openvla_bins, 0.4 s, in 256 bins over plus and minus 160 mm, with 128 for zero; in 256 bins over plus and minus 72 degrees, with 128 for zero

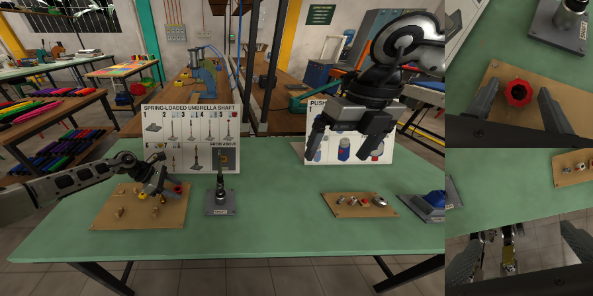R 254 14 346, 0 80 59, 100 -1 1, 110. L -170 158 592, 66 54 52, 15 59 -80, 55. Base. Camera 506, 0 -80 -59

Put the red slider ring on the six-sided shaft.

128 128 128 128 128 128 255 128 128 128 128 128 128 37 128 128 128
